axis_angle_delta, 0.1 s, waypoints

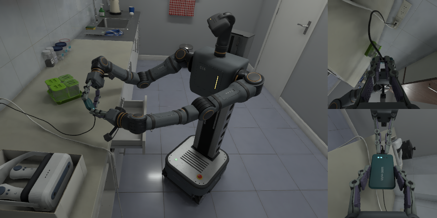R 681 -288 1002, 69 61 -40, 52 -2 85, 61. L 706 -210 989, 24 -95 -18, 52 -4 85, 11. Camera 1022 440 1537, -61 -51 -60, -67 74 6

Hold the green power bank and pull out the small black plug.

right position: -0.1 0.0 0.0; rotation: 0.77 -0.63 0.10 0.2; gripper: 5.2
left position: 0.2 1.0 -0.2; rotation: 0.11 0.86 0.49 0.3; gripper: 0.0
